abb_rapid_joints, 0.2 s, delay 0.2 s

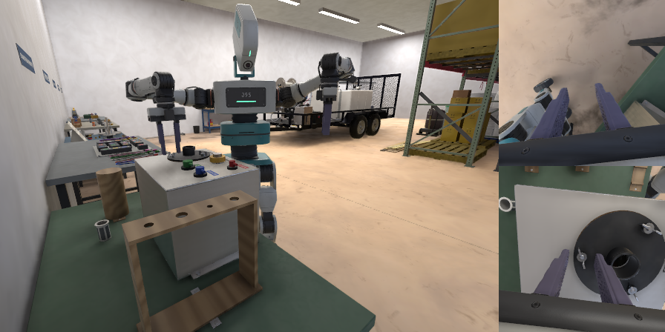R joints 105 63 -98 103 -82 94 -167, 445 -330 328, 0 0 -100, -45 89 0, 45. L joints 130 50 -122 97 -66 88 -69, 462 290 388, 0 0 -100, 95 -33 0, 47. Torso joints 398. Base. Camera 1362 -122 522, -95 10 -28, 11 99 -2
T_ROB_R: MoveAbsJ [105.5,63.0,-97.9,103.2,-81.7,94.1,-166.7], vmax, fine, tool0;
T_ROB_R: g_MoveTo 44.7;
T_ROB_L: MoveAbsJ [130.1,50.0,-122.0,97.3,-65.7,87.6,-69.4], vmax, fine, tool0;
T_ROB_L: g_MoveTo 46.6;
Set_torso [398.2];
Set_base [0.0,0.0,0.0];

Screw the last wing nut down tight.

T_ROB_R: MoveAbsJ [105.5,63.0,-97.9,103.2,-81.6,94.1,-166.4], vmax, fine, tool0;
T_ROB_R: g_MoveTo 0.0;
Set_base [0.1,0.1,0.0];
